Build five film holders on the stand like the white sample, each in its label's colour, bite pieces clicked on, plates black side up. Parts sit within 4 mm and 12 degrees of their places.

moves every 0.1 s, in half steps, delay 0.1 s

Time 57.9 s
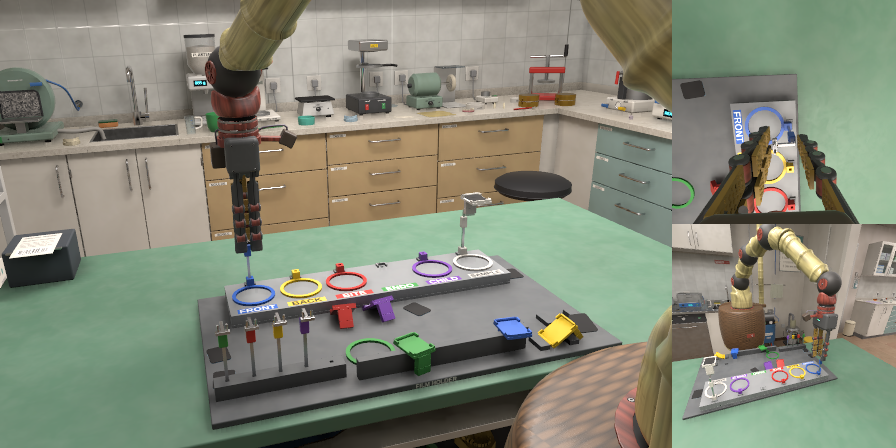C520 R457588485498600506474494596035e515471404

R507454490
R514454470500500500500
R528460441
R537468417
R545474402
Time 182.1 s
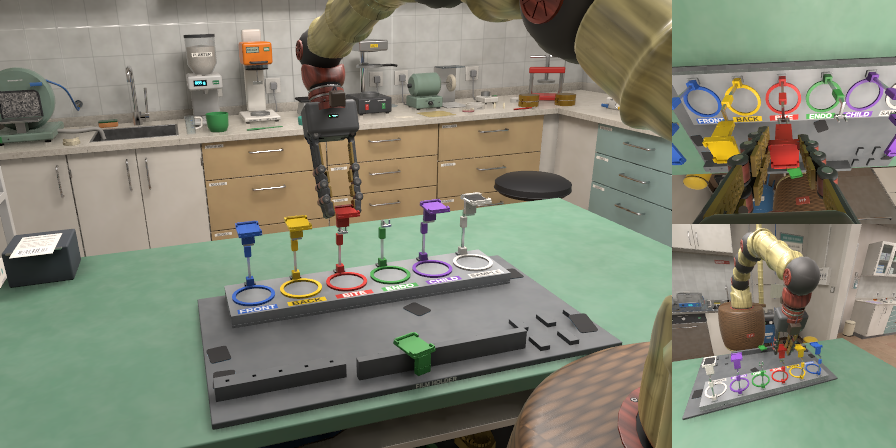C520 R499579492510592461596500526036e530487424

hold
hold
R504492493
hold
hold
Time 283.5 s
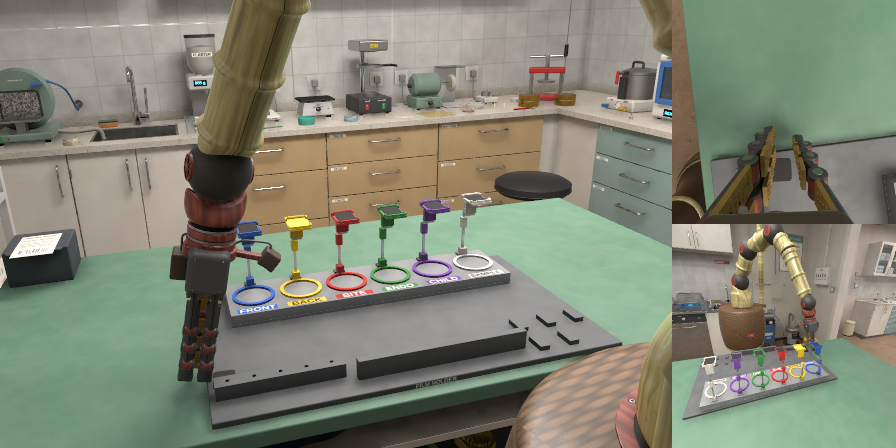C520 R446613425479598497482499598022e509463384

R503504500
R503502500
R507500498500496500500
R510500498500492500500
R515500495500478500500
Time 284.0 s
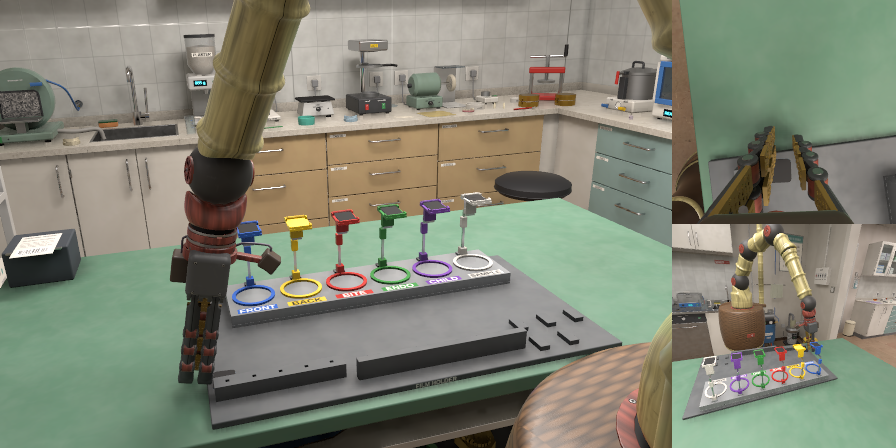C520 R446614425479598497481499598022e508464384

R520500494500466500500
R520500494500462500500
R518500495500466500500
R518500498500470500500
R518500501500474500500
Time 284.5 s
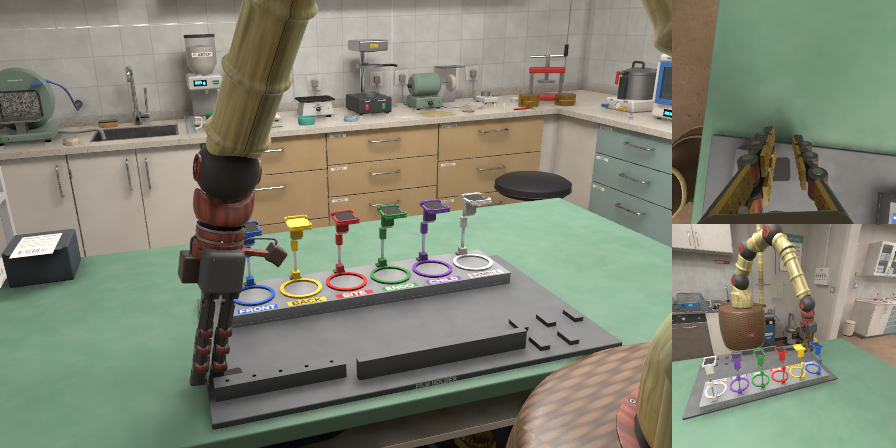C520 R449614425481598491457499590022e510464386

R520500508500482500500
R522500512500490500500
R526500516
R530500517501498501500
R530500512503492500500
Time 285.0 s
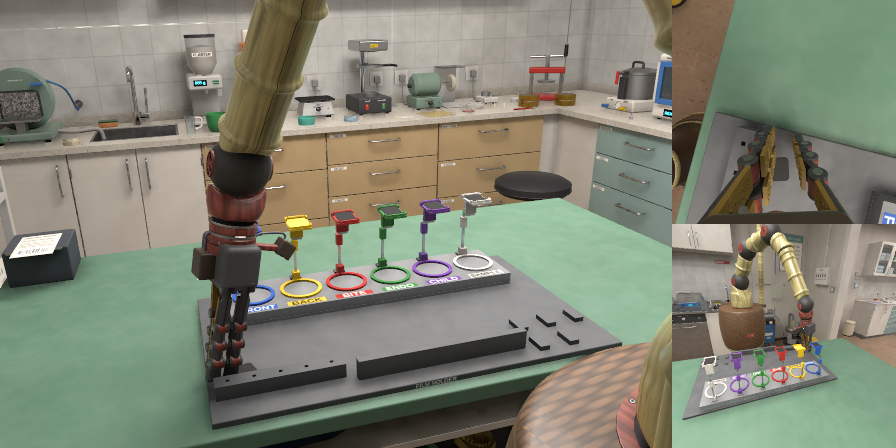C520 R455614428481598489447500585022e513465388

R527500503503484500500
R524500501501474499500
R526500502500466500500
R527500506500462500500
R527500509500460500500
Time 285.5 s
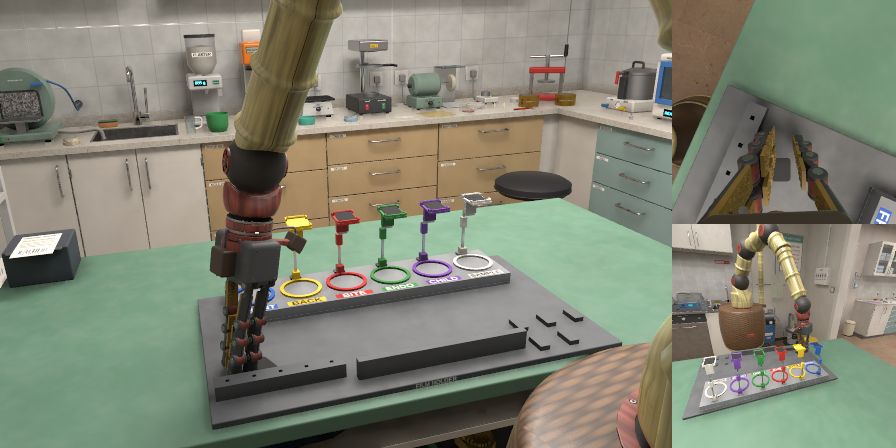C520 R460614429484598486432499573022e514465390

R526500510500460500500
R523500511501462501500
R519500509503470500500
R513500507503480500500
R507500504500490500500
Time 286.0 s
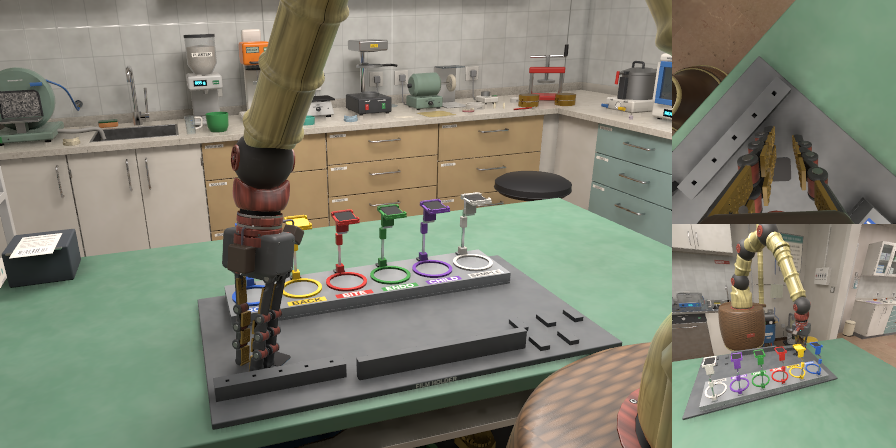C520 R465614431489598482413499549022e516466392

hold
Re491498513
hold
hold
hold
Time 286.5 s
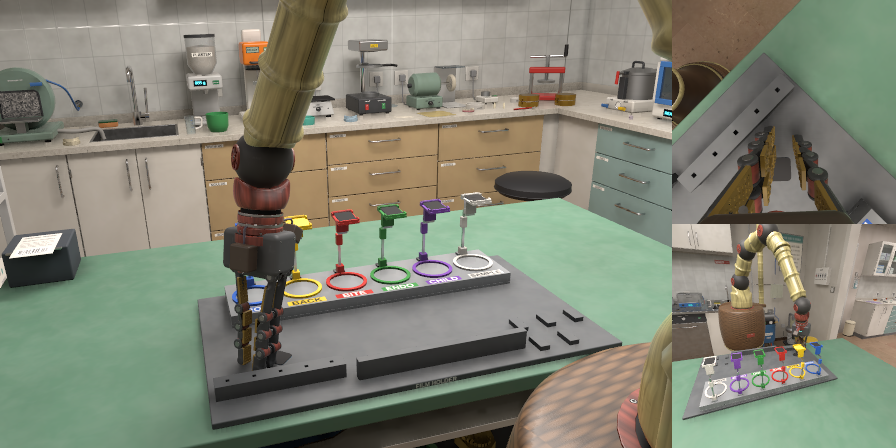C520 R465614432490598482412500547022e515466393

R501498496501500501500
R500494494
R501488496503504500500
R504480498503512500500
R511476502507530496500
R521480506510548493500
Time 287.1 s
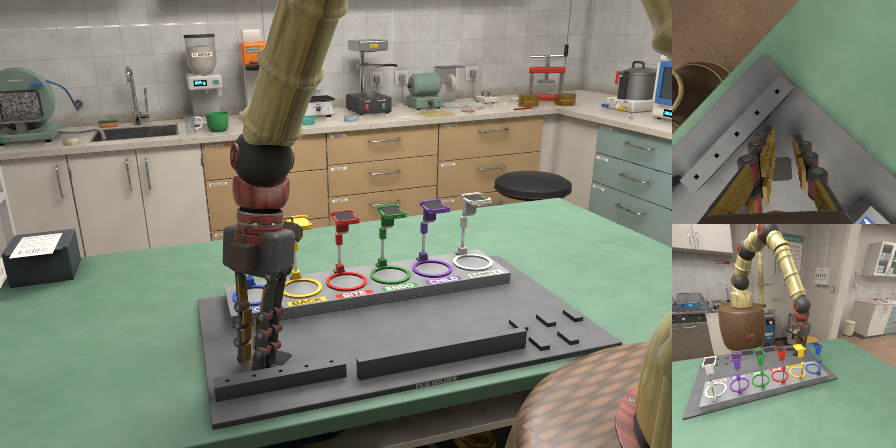C520 R465613431490598483413499550022e516464392

R526486508512560490500
R529490507511564488500
R527492509511564485500
R527494509509562484500
R527494509509562484500
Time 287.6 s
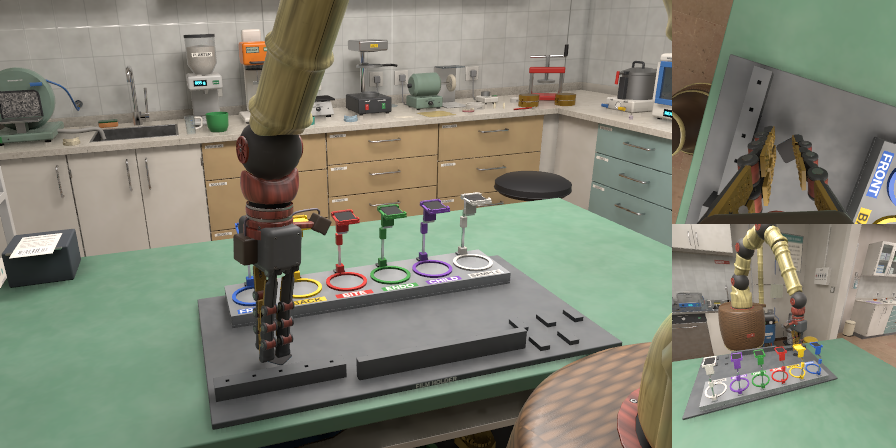C520 R471610433493600496447499585022e518458388

R529496507507564484500
R529496507504564484500
R529496507501564482500
R529496507499564483500
R529500507498564482500
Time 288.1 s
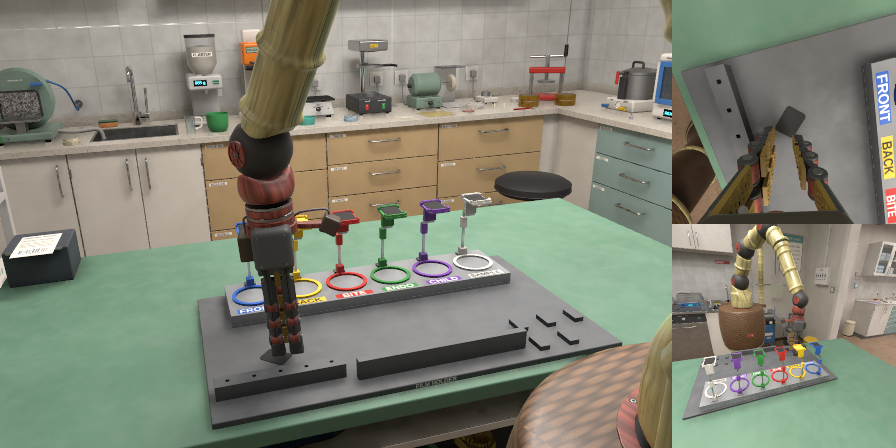C520 R478610436509600500504499600022e516459388

R527504506497560483500
R523504505497552486500
R517510502497534492500
R510512498498518496500
R506510497
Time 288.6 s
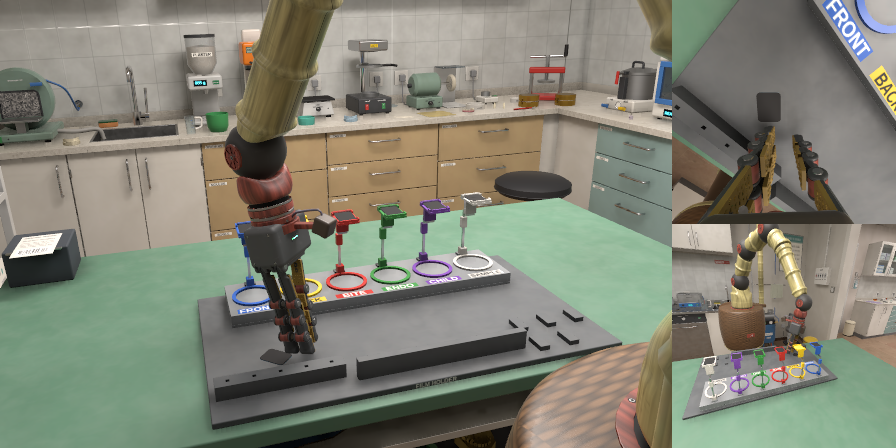C520 R483612437518598492544499590022e515463392

hold
hold
hold
hold
R503500500
R503504500500502503500
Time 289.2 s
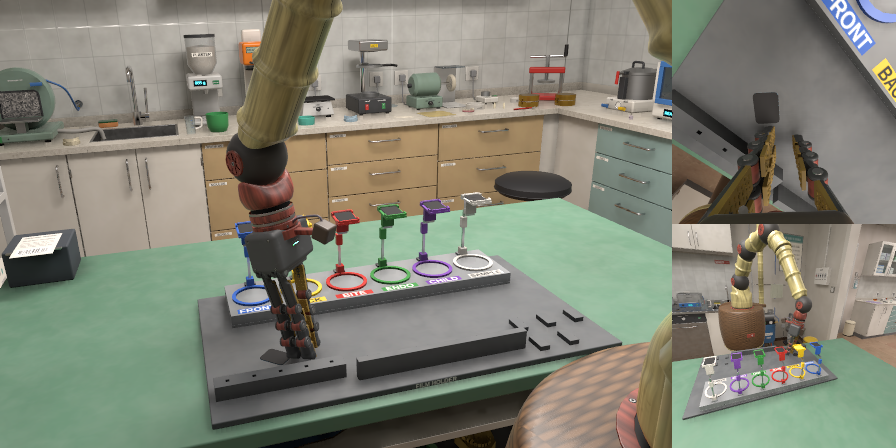C520 R483613437518598491546499589022e514465393

R503506500
R503504500500500500500
R497500503500496500500
R492500506500492500500
R484500515500480500500
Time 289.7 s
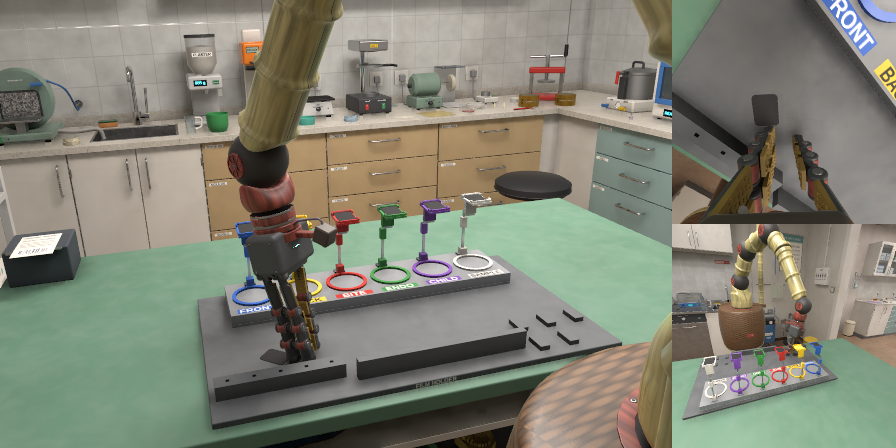C520 R483615438518598491546500589022e514466393

R478500521500468500500
R473500524500462500500
R471500522503460500500
R468500520503458500500
R467500518501458501500
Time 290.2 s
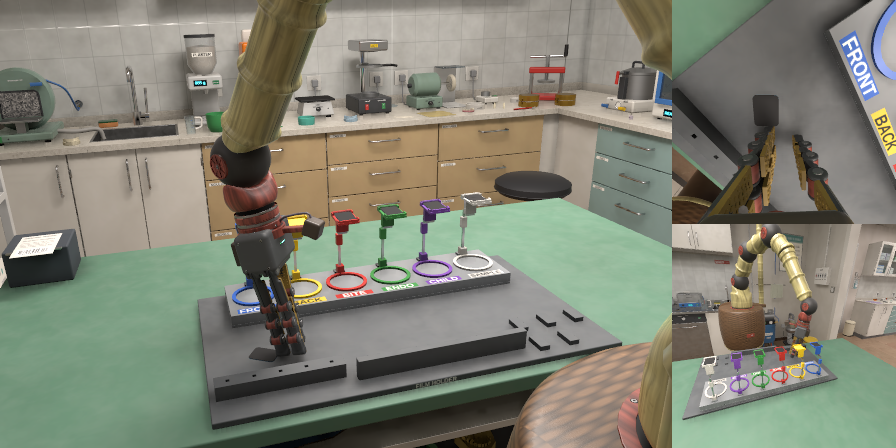C520 R476614443520598497519500598022e509469393

R468500514501460501500
R466500513501460501500
R464500510501462501500
R466500507501464501500
R473500500501474501500
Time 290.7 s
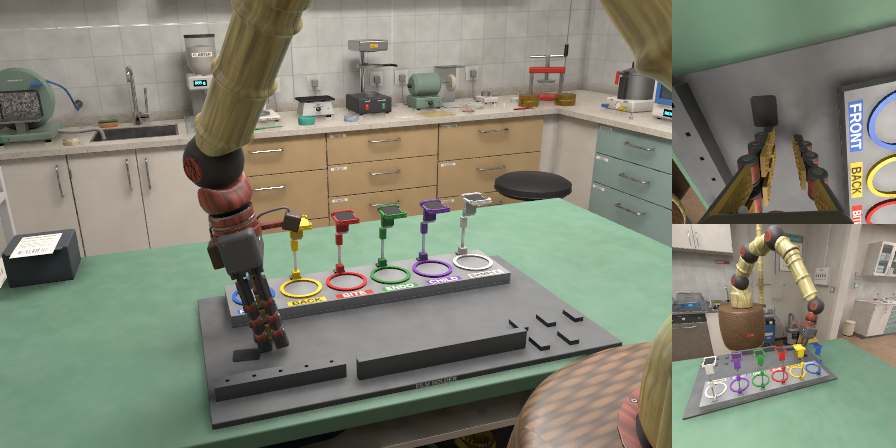C520 R468614446520598503484500599022e505471392

R480500492501484501500
R483500492
R487500493
R491500495
hold
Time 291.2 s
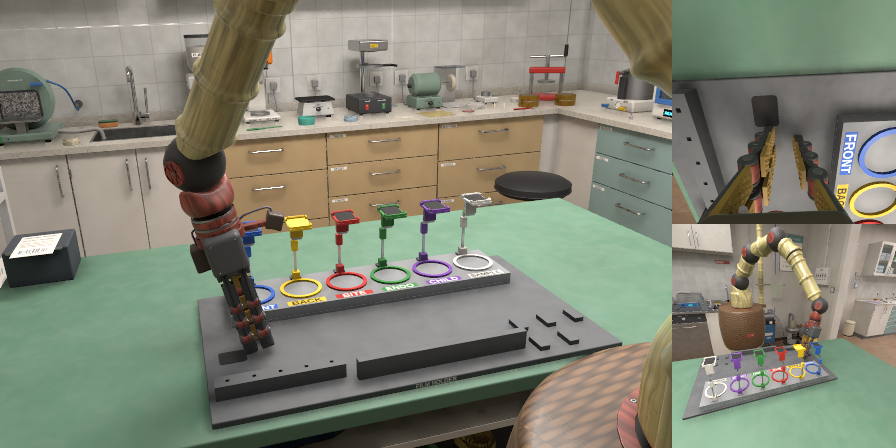C520 R463614445520598506474500597022e503472391

hold
R497500494501500501500
R494500492501498501500
R485500489
R480500489
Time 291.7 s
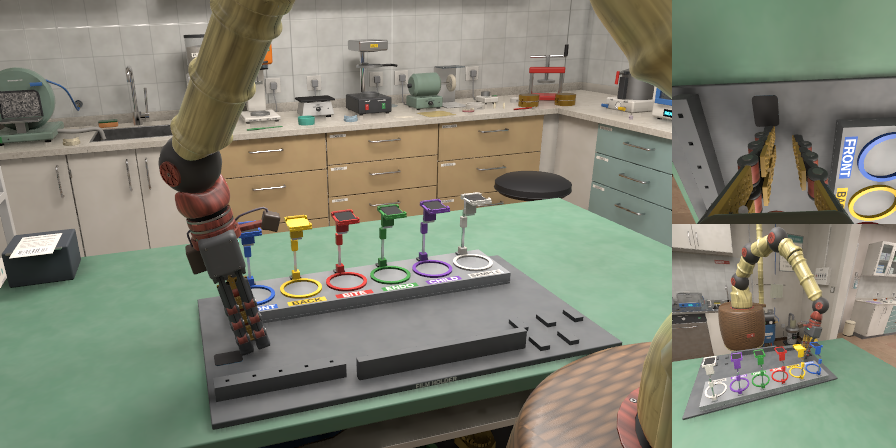C520 R462614445519598506473499596022e503472390

R476500491
R476500491
R480500492
R487500493
R493500496
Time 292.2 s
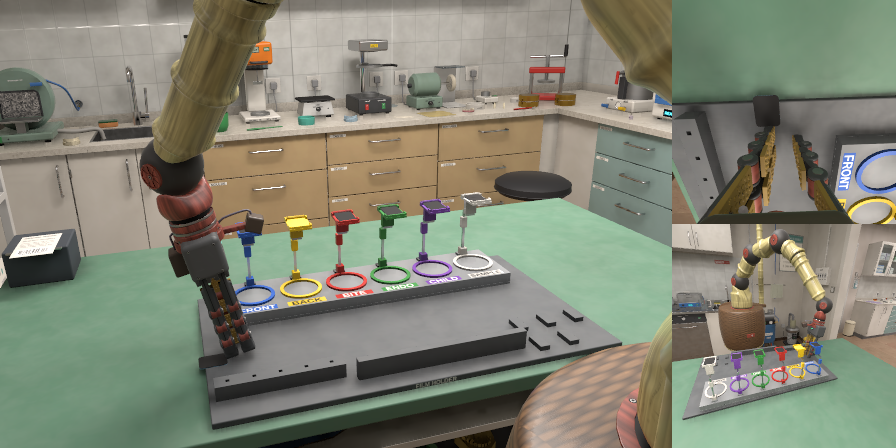C520 R456614443520598506473499596022e499474389

hold
hold
hold
R504498498
R507496498500500500521
R503486497
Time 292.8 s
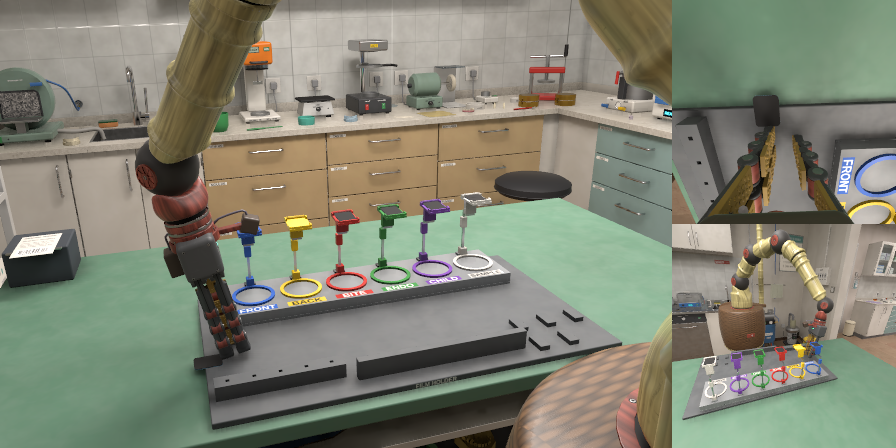C520 R455614442519598506473499596022e499474389

R494476492501500496500
R467470477504500487500
R442474462506500479500
R433486457509500476500
R445498465506500479500
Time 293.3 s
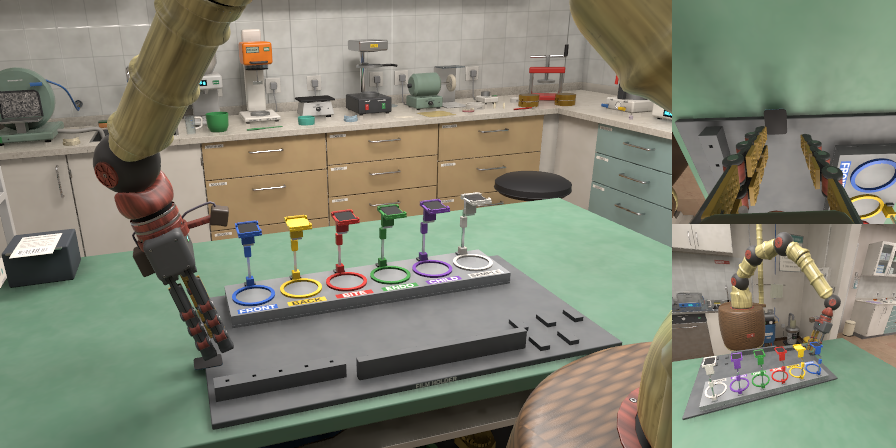C520 R445610436531595510472499596043e491478383

R475510480504500487500
R500512494
R510506501
hold
R503498497500500500500
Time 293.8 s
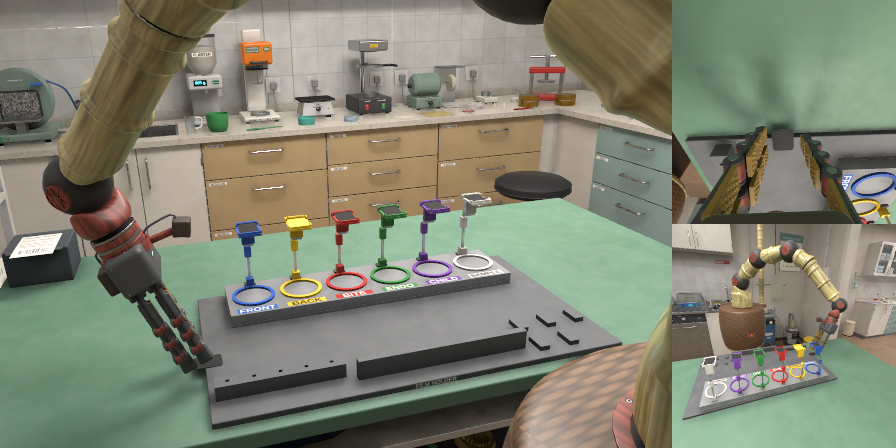C520 R442612434537592511473499596043e487482381

hold
R501498499
hold
hold
hold
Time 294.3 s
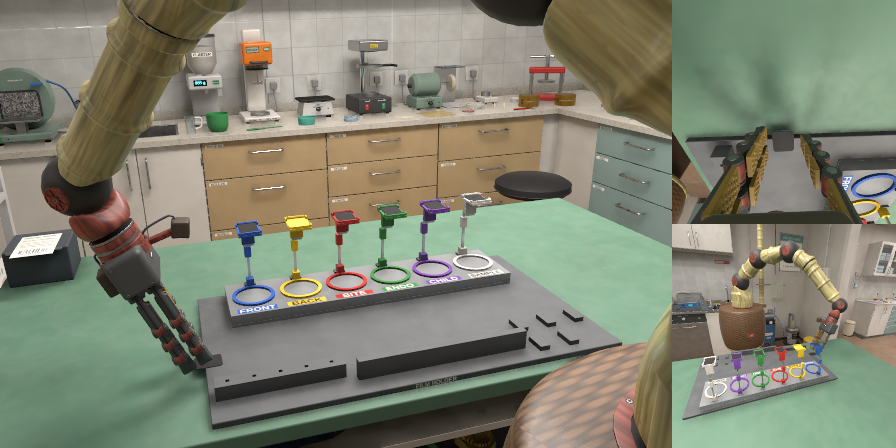C520 R442612434537592511472499596043e486483381

hold
R506504500
R508510500
R511514500
R508510500500500500484
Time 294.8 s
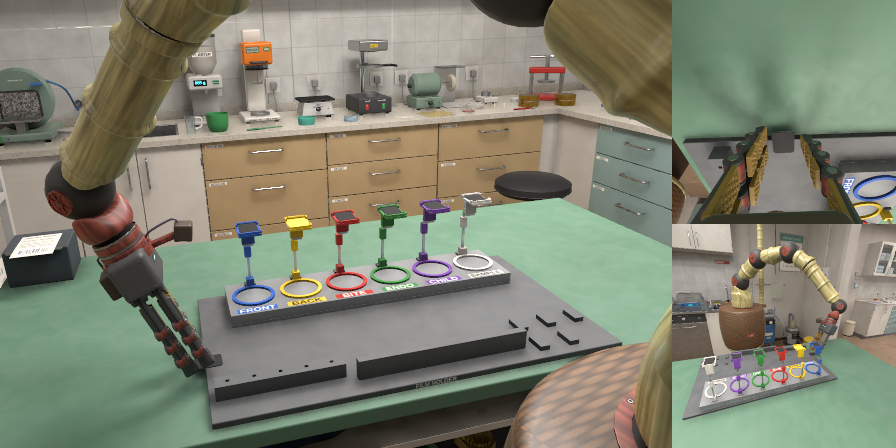C520 R443614434537592511472499596043e486484382

R508504500
R506500500
hold
hold
hold
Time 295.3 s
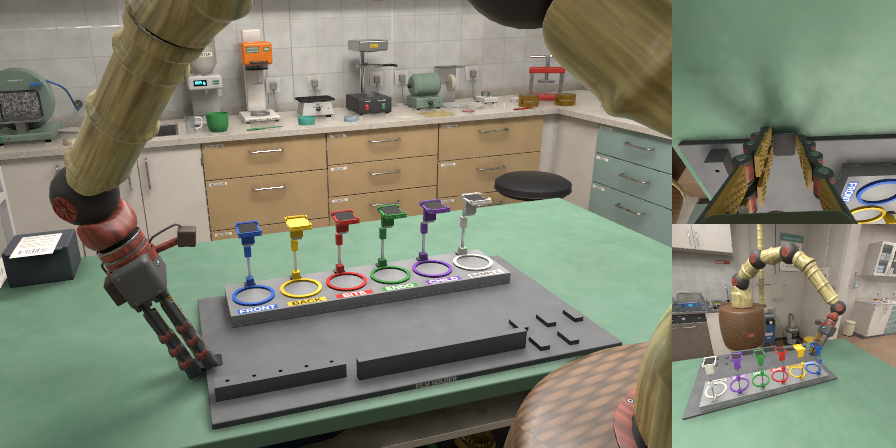C520 R443616434537592511473499596030e486484382

hold
R504496498500500500496
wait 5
R503480500
R506458503500504503500
R515426516500516506500
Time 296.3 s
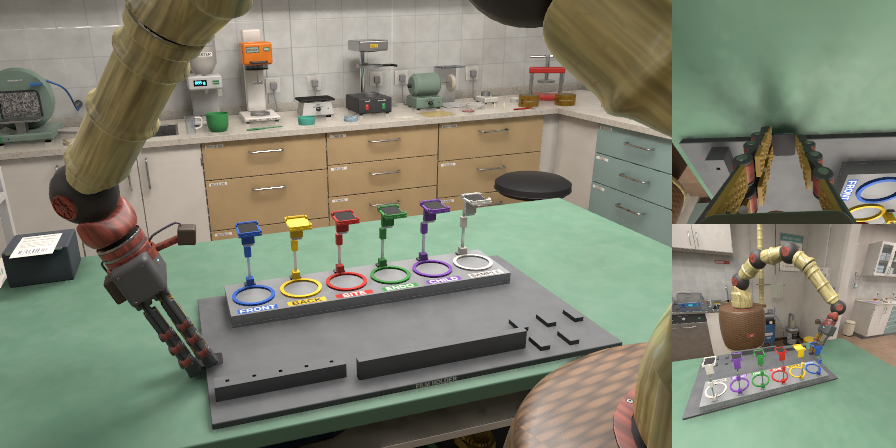C520 R443614434537592511473499596030e486484382

R528408532499532507500
R539402550497546509500
R545408561499554510500
R548418566499560510500
R550424566502562510500
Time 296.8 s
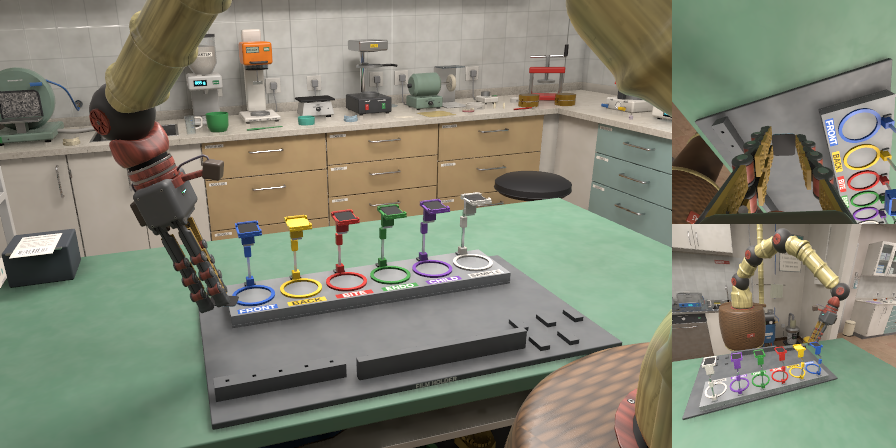C520 R452591447530595497512499599030e500470389

R550432566503562511500
R550436566506562511500
R552444565506562511500
R552448568507562510500
R551452569507560510500
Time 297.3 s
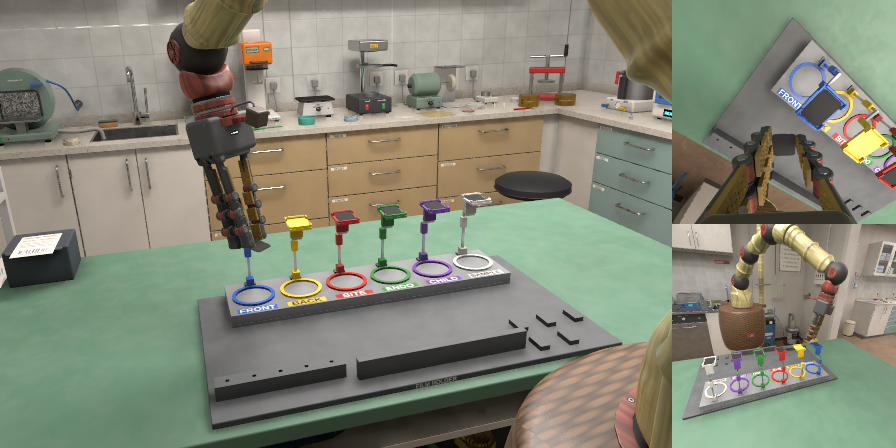C520 R465576464516598488562500578030e514464398

R551458569509560508500
R550468566510562507500
R550476566512560505500
R544494558510552504500
R537510545509542503500
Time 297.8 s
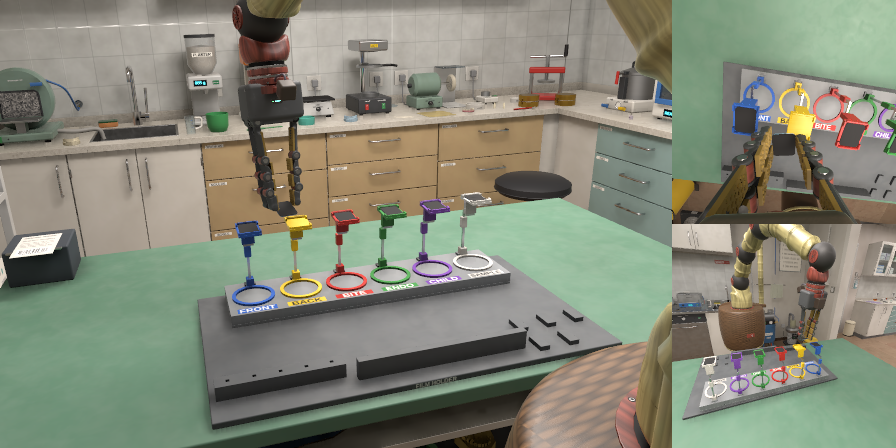C520 R475569480505599490591500541030e523462403

R521522525504526501500
R509520508
hold
R503500497
hold
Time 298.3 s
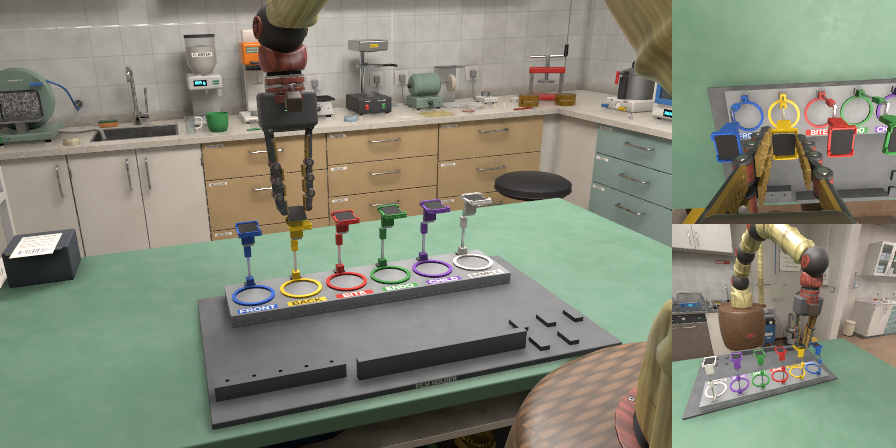C520 R478574485502600491597500526030e525464406

hold
hold
hold
hold
hold
R504500498
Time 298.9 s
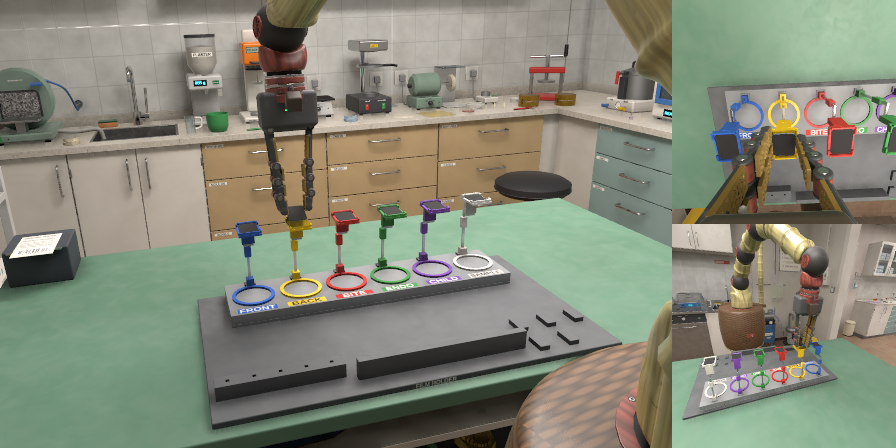C520 R479574485502600491596500526030e526464406

R506506497501500501500
R506508497
R504506496
R504500493
R505498488
